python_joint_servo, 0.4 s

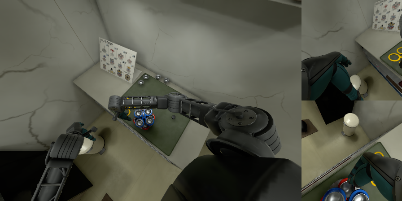R joints 37 19 -52 80 42 -96 18, 461 -110 936, -61 -28 -74, 67 33 -67, 0, tips 15 40 124, 17 51 125, 6 44 68, -10 41 61. L joints 49 37 -61 115 28 -87 63, 527 102 1107, 0 0 -100, -100 0 0, 96, tips 15 12 123, 21 -106 124, 4 -106 125, -13 -107 122. Torso joints 529. Base. Camera 201 -48 1673, 29 -35 -89, -76 -65 0
right.servo_j([0.651, 0.331, -0.914, 1.398, 0.736, -1.681, 0.306])
right.gripper.move(0.000)
right.move_thumb(0.015, 0.040, 0.124)
right.move_index(0.017, 0.051, 0.125)
right.move_middle(0.006, 0.044, 0.068)
right.move_ring(-0.010, 0.041, 0.061)
left.servo_j([0.853, 0.643, -1.065, 2.005, 0.483, -1.526, 1.093])
left.gripper.move(0.096)
left.move_thumb(0.015, 0.012, 0.123)
left.move_index(0.021, -0.106, 0.124)
left.move_middle(0.004, -0.106, 0.125)
left.move_ring(-0.013, -0.107, 0.122)
torso.move(0.529)
base.move(0.000, 0.000, 0.000)

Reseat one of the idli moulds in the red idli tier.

right.servo_j([0.701, 0.247, -0.965, 1.235, 0.717, -1.722, 0.280])
right.move_thumb(0.015, 0.043, 0.123)
right.move_index(0.018, 0.047, 0.124)
right.move_middle(0.006, 0.044, 0.069)
right.move_ring(-0.010, 0.042, 0.060)
